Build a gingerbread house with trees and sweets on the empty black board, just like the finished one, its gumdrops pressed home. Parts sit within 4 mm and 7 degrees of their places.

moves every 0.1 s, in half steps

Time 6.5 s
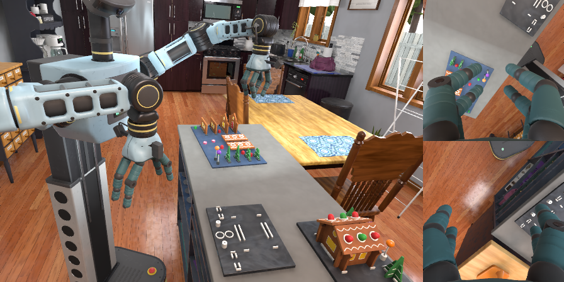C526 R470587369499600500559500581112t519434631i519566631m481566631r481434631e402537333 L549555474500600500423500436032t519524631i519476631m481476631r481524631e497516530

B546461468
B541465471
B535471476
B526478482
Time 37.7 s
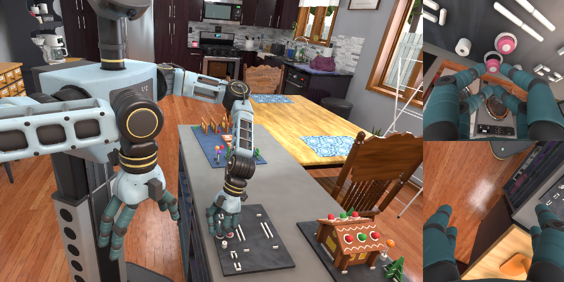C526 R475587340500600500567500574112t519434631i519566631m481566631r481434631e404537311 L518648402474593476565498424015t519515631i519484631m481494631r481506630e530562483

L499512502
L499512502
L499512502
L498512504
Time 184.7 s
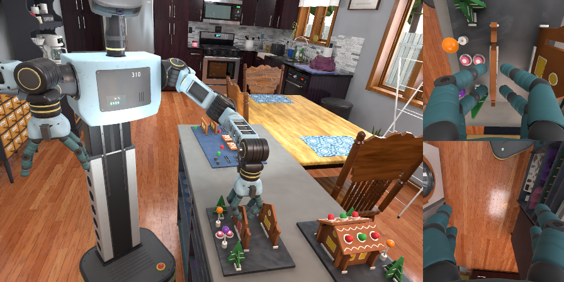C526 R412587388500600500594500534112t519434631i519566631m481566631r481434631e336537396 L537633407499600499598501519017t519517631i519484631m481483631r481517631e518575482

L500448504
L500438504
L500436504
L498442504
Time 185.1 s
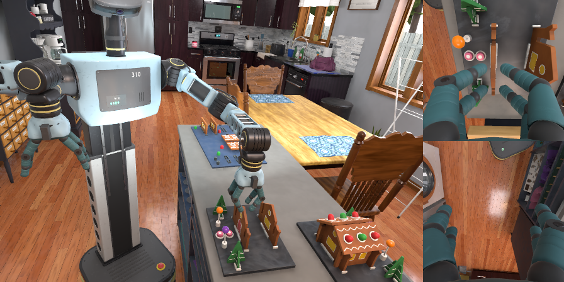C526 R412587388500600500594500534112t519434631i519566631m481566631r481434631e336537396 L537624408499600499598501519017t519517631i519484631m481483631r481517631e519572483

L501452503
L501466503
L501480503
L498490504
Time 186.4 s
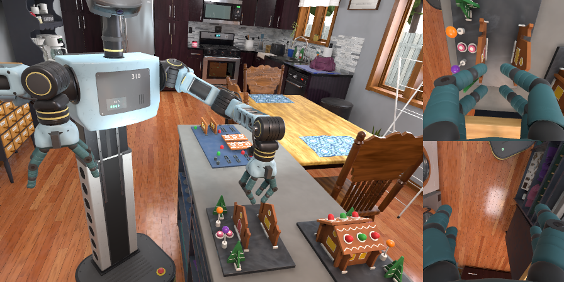C526 R424587375500600500590500543112t519434631i519566631m481566631r481434631e348537374 L547617406499600498596501528017t519517631i519484631m481483631r481517631e523569479

B547468555
B543471551
B535475543
B525482531
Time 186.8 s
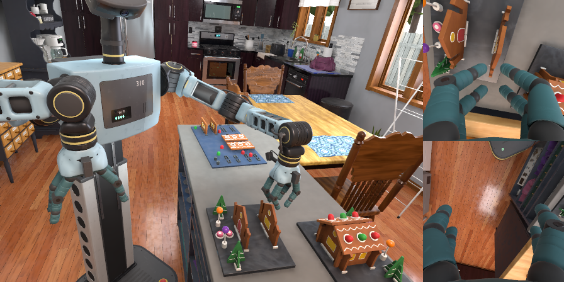C526 R446587355500600501583500556112t519434631i519566631m481566631r481434631e370537344 L563618404499600499591501542017t519517631i519484631m481483631r481517631e528570474

B513491516
hold
hold
hold
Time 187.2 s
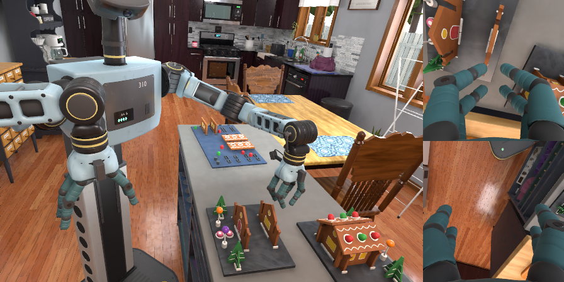C526 R450587353500600500581500559112t519434631i519566631m481566631r481434631e375538339 L566617406499600498589501545017t519517631i519484631m481483631r481517631e529570474

hold
hold
hold
hold
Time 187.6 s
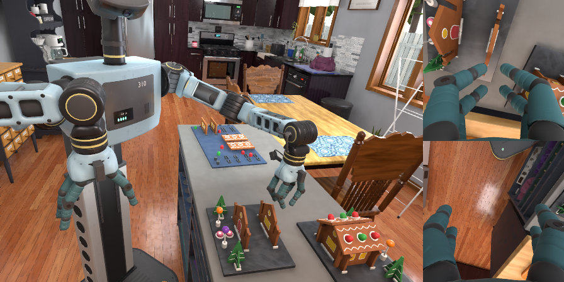C526 R450587352500600500581500559112t519434631i519566631m481566631r481434631e375537339 L566617405499600499589501545017t519517631i519484631m481483631r481517631e529569473

hold
hold
hold
hold
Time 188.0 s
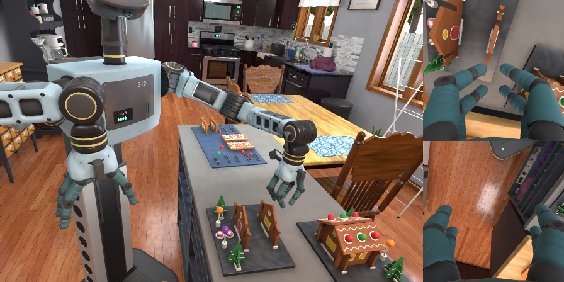C526 R450587353500600500581500559112t519434631i519566631m481566631r481434631e375537339 L565617406499600499589501545017t519517631i519484631m481483631r481517631e529570473

L493502525t500502500i500497500m500498500r500502500
L485502555500502500500
L478504591t500502500m500498500
L472506619500504500500
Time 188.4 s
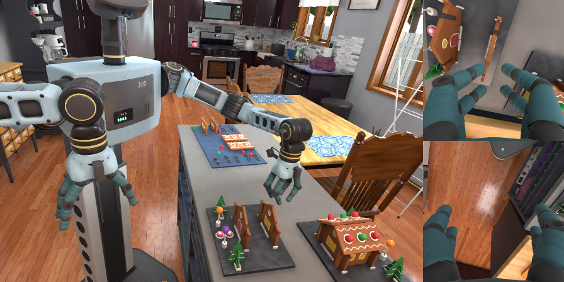C526 R450587352500600500581500559112t519434631i519566631m481566631r481434631e375537339 L564618412500600498590501544021t519519631i519481631m481482631r481518631e531572482

L467508636
L464510643501504503500
L463510645501504503500
L463510645
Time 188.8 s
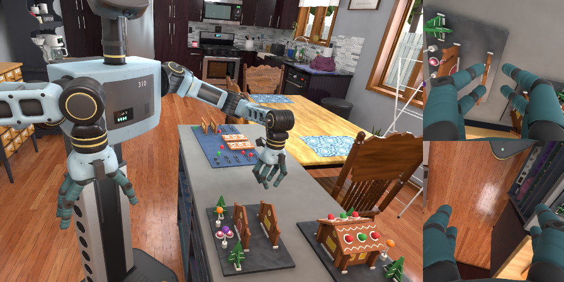C526 R450587353500600500581500559112t519434631i519566631m481566631r481434631e375537339 L559619434500600498591501543022t519519631i519481631m481481631r481519631e531577506

L463510645503504503500
L462510647503504503500
L462508647503504503500
L463508645502504501500
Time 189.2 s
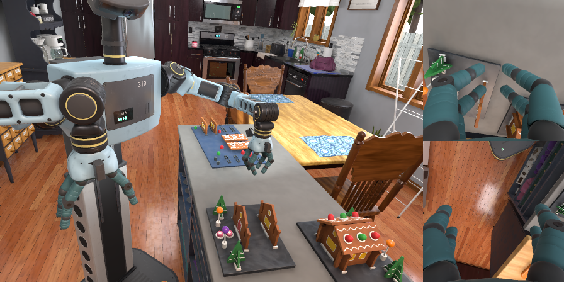C526 R450587353500600500581500559112t519434631i519566631m481566631r481434631e375537339 L553621457500600498591501541022t519519631i519481631m481481631r481519631e525573529

L463508645502504501500
L463508645502504501500
L463508645503504503500
L463508645501504503500
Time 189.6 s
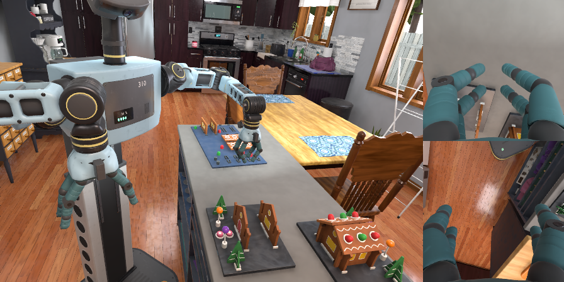C526 R450587353500600500581500559112t519434631i519566631m481566631r481434631e375537339 L547623481500600499592500539022t519519631i519481631m481481631r481519631e513558550

L463508645501504503500
L463508645502504501500
L464506643502504501500
L464506643e408404517
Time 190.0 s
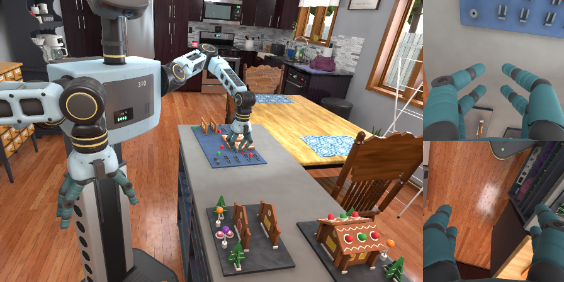C526 R450587353500600500581500559112t519434631i519566631m481566631r481434631e375537339 L541625504500600499593501536022t519519631i519481631m481481631r481519631e498536558

L462508643500504500500e411422509
L462508643e417438505
L462508643502504501500e425450502
L464508643e432464501
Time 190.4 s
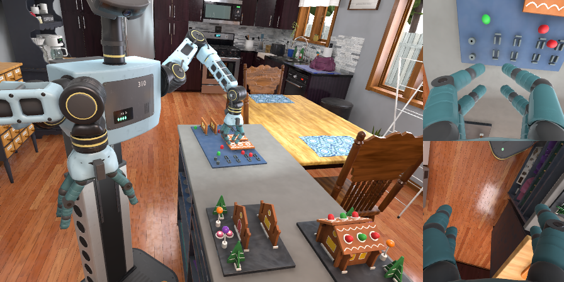C526 R450587353500600500581500559112t519434631i519566631m481566631r481434631e375537339 L536626527500600499594501534022t519519631i519481631m481481631r481519631e484524559

L464508643502504501500
L464508643
L461508644502504501500
L462508643
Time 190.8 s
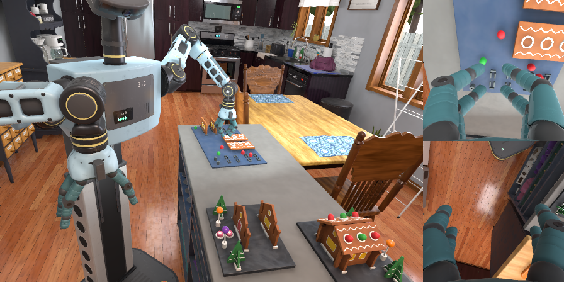C526 R450587353500600500581500559112t519434631i519566631m481566631r481434631e375537339 L530628551499600499595501533022t519519631i519481631m481481631r481519631e474521560

L459508644503504499500
L458510641503504499500e459520513
L455510639503504499500e463528515
L451510638502504501500e468534514
